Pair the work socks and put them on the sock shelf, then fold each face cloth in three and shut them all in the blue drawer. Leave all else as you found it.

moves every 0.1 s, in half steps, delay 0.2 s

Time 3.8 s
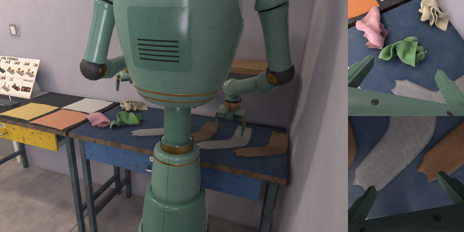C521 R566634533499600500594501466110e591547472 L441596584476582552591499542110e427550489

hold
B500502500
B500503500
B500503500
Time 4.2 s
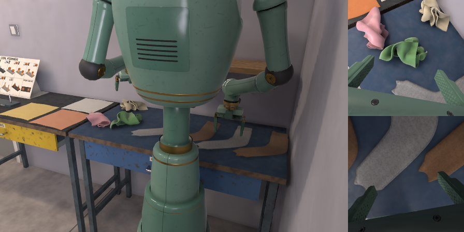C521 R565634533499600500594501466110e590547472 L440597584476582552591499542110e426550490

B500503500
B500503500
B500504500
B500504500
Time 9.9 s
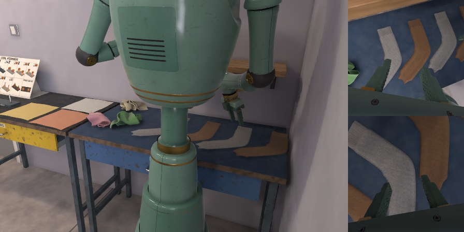C521 R578623544534594511541496409054e574549470 L497569568541586531558502419053e413543519

R506488517505518491500 L538474473498534502500
R506488517505518493500e491494523 L538474475498534500500
R504488517507516493500 L536474475498534500500
R506490513505516491500 L534476477498530500500
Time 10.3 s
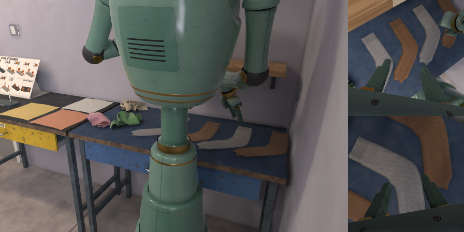C521 R579621548541591510527498404054e570549474 L506563563547586519535501406053e417542528

R505494509503510494500 L520484487498518500500
L507494495
L500498498500502500500
hold
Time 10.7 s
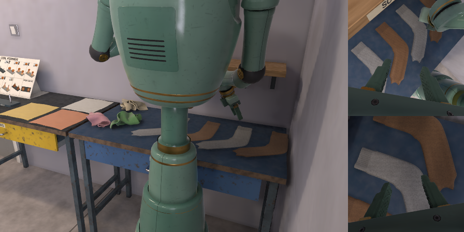C521 R580619551546589509518500402054e568548478 L511559559549587509519500402053e422541536

hold
hold
R500498500 L500502500
L502508500
Re501514494 L502512500e504514499
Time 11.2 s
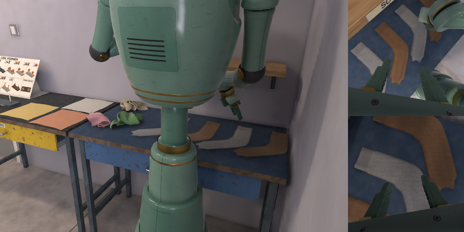C521 R580619551546589509519500402054e568548478 L511559559549587509518500402053e422541536

Re501524492 L500516500e502522500
R500498498e501528490 L500520500e502524502
Re501530492 L500524500e500526502
Re499536492 L500530500e500530502
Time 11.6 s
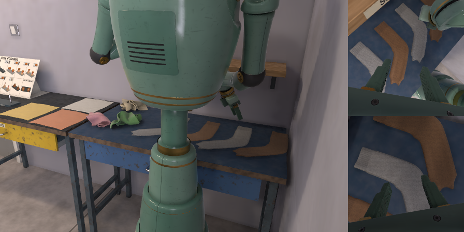C521 R580619551546589509519501402054e568550477 L511562559549587509518500402053e422544536

Re497540492 L500534498e500534502
Re495542493 L500536500e500538502
Re495544495 L500538500e500540500
Re492544497 L500540500e500542500
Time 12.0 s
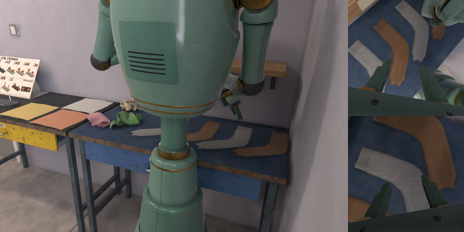C521 R580619551545589509519501402054e568558475 L512569559549587509518500402053e422551536

Re490544497 L500542500e500542500
Re490544499 L500542498e500542500
Re490544501 L498540498e500542502
Re488544502 L498538500e499542504
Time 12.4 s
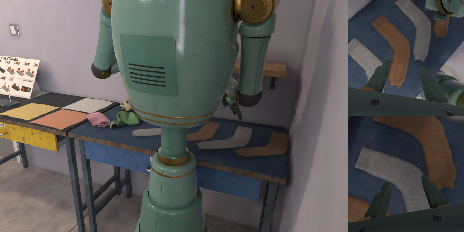C521 R580619551545589509519501402054e567568474 L512579559549587509518500402053e422560536

Re488540502 L500536500e501538504
R500500500e488536502 L500532500e502534502
Re489530505 L500530500e502530500
Re489526505 L500526500e500526500
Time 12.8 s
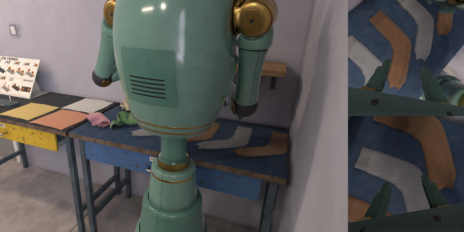C521 R580619551545589509519501402054e565578474 L512587559549587509518500402053e422569536

R500502500e492520503 L500520500e500520502
Re494516501 L500514498e500516502
L500508498e500510500
hold
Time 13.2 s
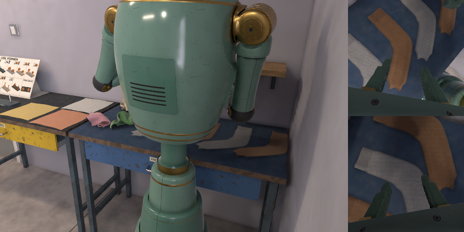C521 R580619551545589509519501402054e562583475 L511593559549587509518500402053e422575537

hold
hold
Le486480526
Le473460551
Le472452557
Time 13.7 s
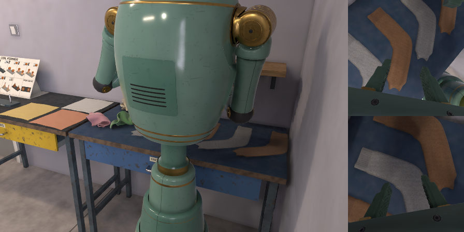C521 R580619551546589509519500402054e562585475 L512593559549587509518500402053e422576537

Le476450555
R502500500 L502502498498500500500e483454548
R518508505500502500500 L526518488e515490524
R535516509 L552536475
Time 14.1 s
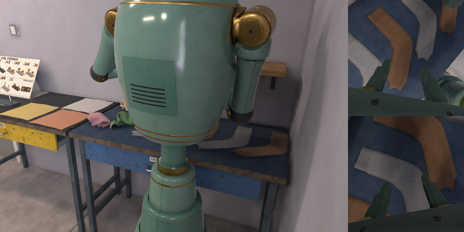C521 R580619551546588509519500402054e562585475 L512593559549587509518500402053e416566548

R547518511500502500500 L567544469
R549518513 L571546468500500502500
R545518512502502500500 L569546468
R545518512502504500500 L567544469
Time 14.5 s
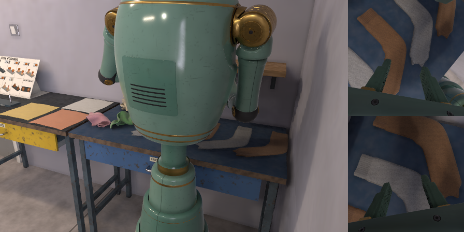C521 R588622553546588508517500401054e567584477 L523601554549587508518499402053e425570549

R545520512 L565544467
R543520512500502500500 L565544467500500500500
R543518510500502500500e534488513 L566544465
R543518510500502500500e535486511 L568544465500500500500
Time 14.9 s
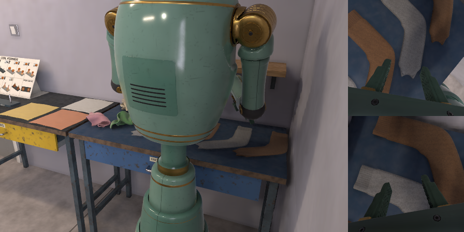C521 R598627556546588508515501401054e574582479 L538612547548587508518499402053e440578544

R543518510500502500500 L568544465
R543520510502502500500 L568544465500500500500
R545520511502502500500 L568546465
R547518511500502500500 L569546468500500502500
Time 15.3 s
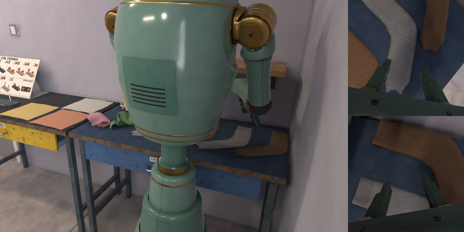C521 R608631559546588506513500401054e580579482 L553622540547588508518499402053e454582538

R545518512500502500500 L569546470
R545518512502502500500 L567544469
R543518512502502500500 L565544469
R541516512500502500500 L565540473e571478486
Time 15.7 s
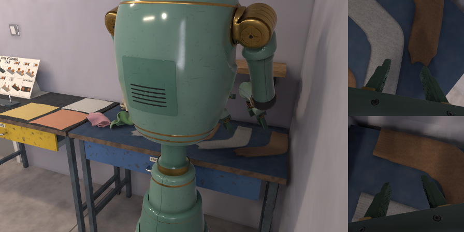C521 R617636561546588505511500401054e585575486 L567631533546588508518499402053e470582532

R525508508 L541524482e547482497
R508502503 L513508496
hold
L498498500
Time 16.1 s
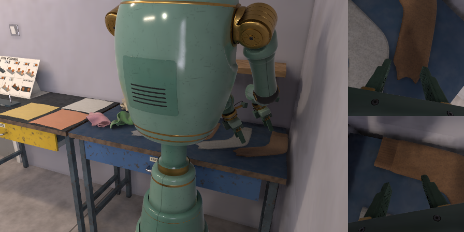C521 R625639563546589505510500400054e588571492 L580640528546588508518500402053e484578528

hold
hold
R500498498
R500498498
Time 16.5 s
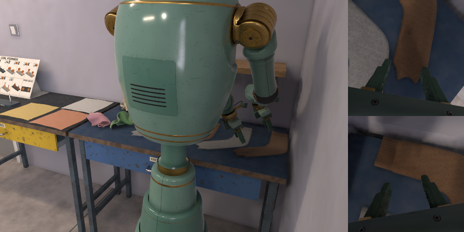C521 R625639564546588505510501400054e588571491 L580640528547588508518499402053e484578529

L500500498
hold
hold
hold
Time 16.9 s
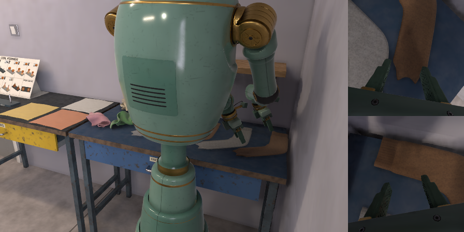C521 R625639563546588505510501400054e588571491 L580640528547588508518499402053e484578528

L500498500
R500498500e505508495 Le499508504
Re507520493 L500496500e499518504
R500498498e505530491 Le497526504
Re505538491 Le497532504
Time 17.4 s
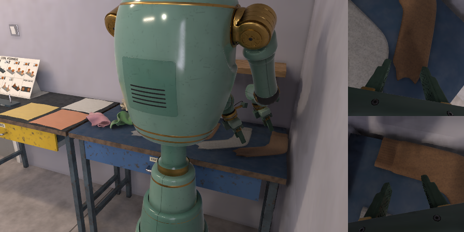C521 R625639563546588505510501400054e589571491 L580640528547588508518499402053e484579529

Re505542493 Le499538504
R500498500e503544494 Le499540504
Re503544496 Le501540504
Re502542498 L500500500e504538503
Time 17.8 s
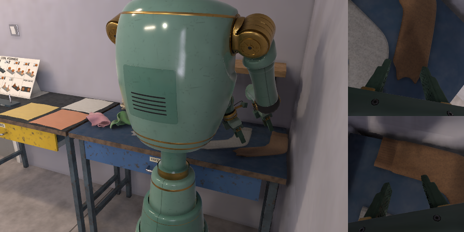C521 R625639563546588505510501401054e590579489 L580639528547588508518499402053e483586530

R500500500e500536500 Le504532503
Re500528502 Le504526501
R498502500e500520502 L500502500e504520501
Re500512502 Le502512500
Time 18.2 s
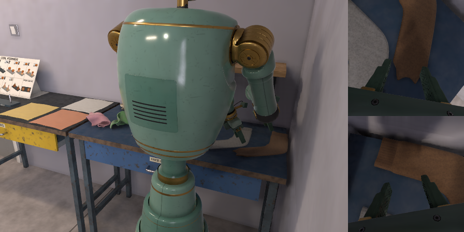C521 R625639563546588505510501401054e590589488 L580639528547588508518499402053e483594530

hold
hold
R521510507 L507512497
R542520516 L515522494
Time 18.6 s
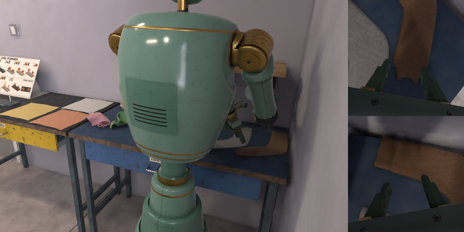C521 R625639563546588505510501400054e590592488 L580640528547588508518499402053e483597531

R550526517 L519526495e519490507
R548526515 L517526492e520486517
R548524517 L515524492e521486511
R544522516 L515524492e521486507
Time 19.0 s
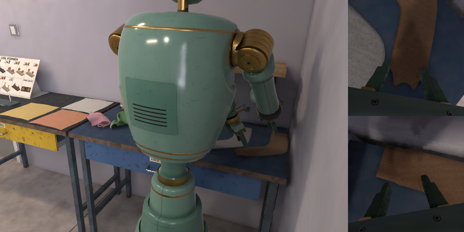C521 R634644566546588505510500400054e594588492 L583644527546588508518500402053e486596531

R533526513 L515526494e523484511
R521528509 L513524496e520484513
R509518505 L506514499500500502500e513490508
Le503496505
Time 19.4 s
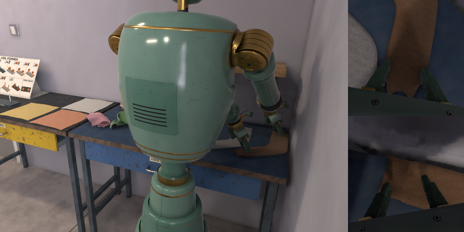C521 R642650569546588505510500400054e596581499 L587650525546588508518500402053e491592533

R500500500
hold
hold
hold
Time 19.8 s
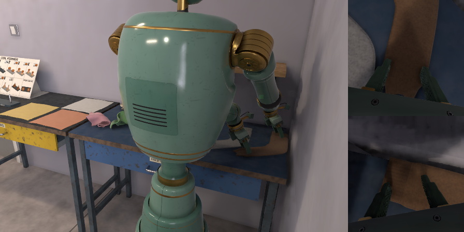C521 R643651570546588505510501400054e596579502 L587651525546589508518500402053e493591534

hold
L498500498
L496500497
hold
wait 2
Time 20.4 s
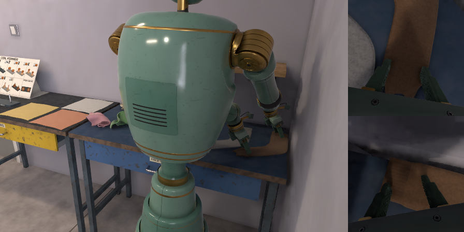C521 R643651570546588505510501400054e596579502 L587651525546589508518500402053e493591534

R500500498 L500500500
R502502498 L502502500
R502504500 L502502500
R502504500 L502502500
R502504500 L502504500
R502504500 L502504498
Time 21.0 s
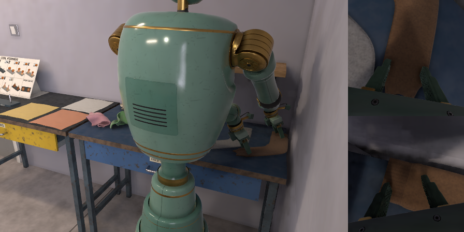C521 R644652570546588505510501400054e596578502 L587652525546589508518500402053e493591534

L502502498
R502502500 L502502500
R502504500 L502504500
R502504500 L502504500
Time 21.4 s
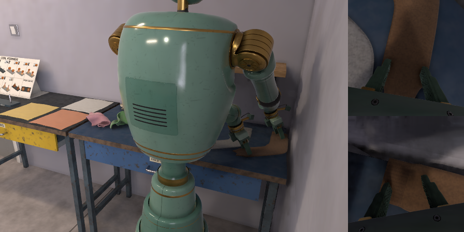C521 R644653570546588505510501400054e596578503 L588653525546589508518500402053e493591534

R502506500 L502504500
L502504502
R500504498
hold
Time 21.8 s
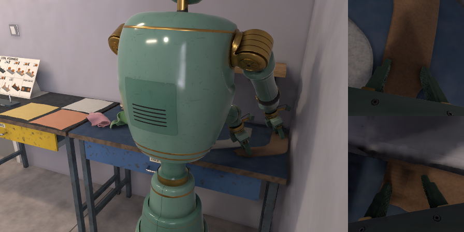C521 R645653570546588505510501400054e595576505 L588654525546589508518500402053e494591533

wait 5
L502504500
R502506498
hold
R500506498500500500490 L500504502500500500492
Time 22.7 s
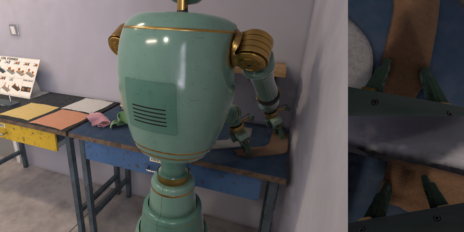C521 R644653570547588505510501400054e595577504 L589654525546589508518500402053e494590533

R500506498500500500490 L502506502
hold
R502506498
R502506498500500500495 L500504502500500500493
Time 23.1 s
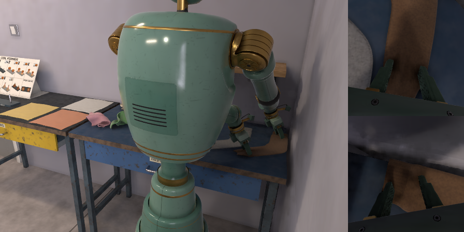C521 R644653570547588505510501400045e595577504 L589654525546588508518500402046e494590533

hold
L500506500
hold
R500506498500500502491 L500506502500500500493
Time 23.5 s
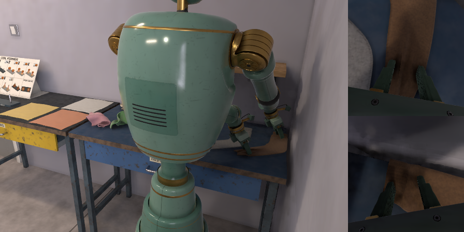C521 R645653570547588505510501400040e595577505 L589654525546588508518500402039e494591533

hold
hold
hold
R500506498500500500494 L500506502500500502493
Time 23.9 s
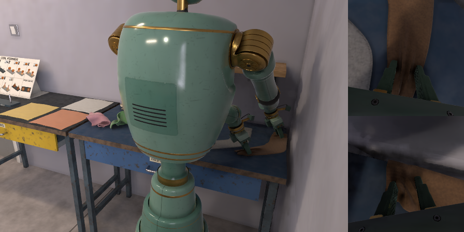C521 R645653570546588505510501400032e595576505 L589654525547588508518500402032e494591533

hold
hold
hold
R500506498500500502492 L500506500500500500493
hold
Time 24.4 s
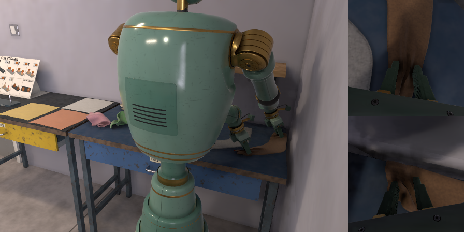C521 R645653570547588506510501401026e595577505 L589654525546588508518499402026e494590533

hold
hold
R501506496500500500493 L500508502500500502492
hold
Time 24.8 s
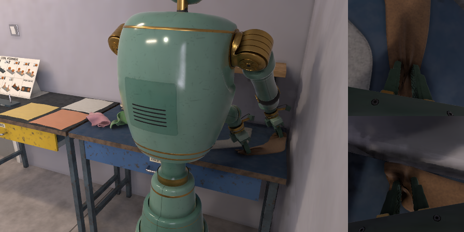C521 R645653570546588506510501401019e595576505 L589654525547588508517500402019e494591533

L498506502
hold
R501508496498500500495 L498506502500498500496
L498508502
L500508502500500502500
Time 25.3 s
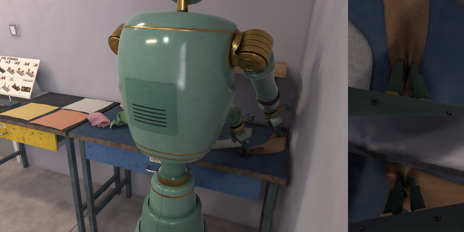C521 R645653570547588506510501401013e596577504 L589654525546588508517500401012e494590533

R500506498
hold
L498506500
hold
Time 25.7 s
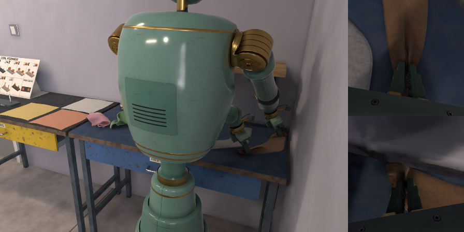C521 R645653570547588505510501401007e595576505 L589654525546588508518500402007e494590533

hold
L500508502
hold
L498506502
hold
R501508496 L500508500500500500495
hold
R501506496 L498506502
hold
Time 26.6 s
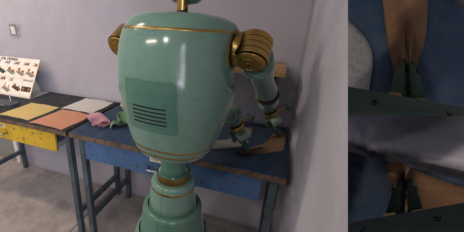C521 R645653570547588505510501401007e595576505 L589654525547588508517500402004e494591533

L498508502
R500508498
hold
R501506496
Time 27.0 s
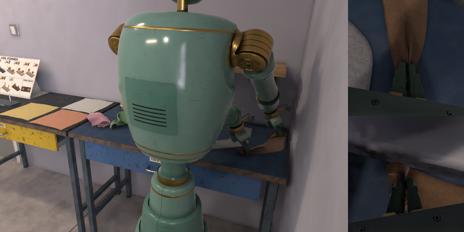C521 R645653570547588505510501401007e595577505 L589654525547588508517500402004e494591533

hold
hold
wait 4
R500508498
hold
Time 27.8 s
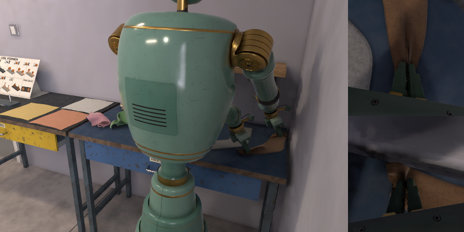C521 R645653570547588505510501401007e595577505 L589654525547588508517500402004e494591533

hold
R501506496
hold
hold
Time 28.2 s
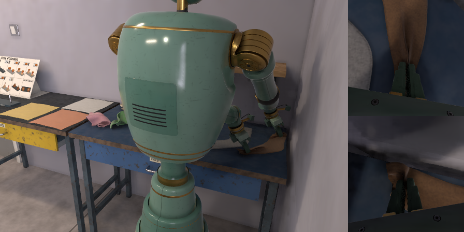C521 R645653570547588505510501401007e595576505 L589654525547588508517500402004e494591533

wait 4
R500508498
hold
hold
R501506496
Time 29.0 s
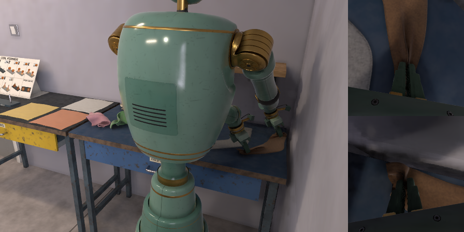C521 R645653570547588505510501401007e595576505 L589654525547588508517500402004e494591533

hold
hold
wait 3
R500508498
hold
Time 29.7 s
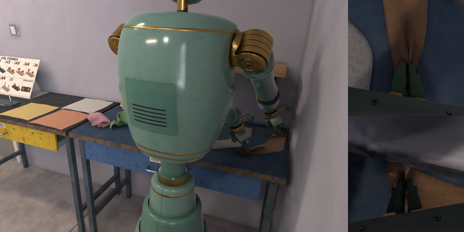C521 R645653570547588505510501401007e595577505 L589654525547588508517500402004e494591533

hold
R501506496
hold
hold
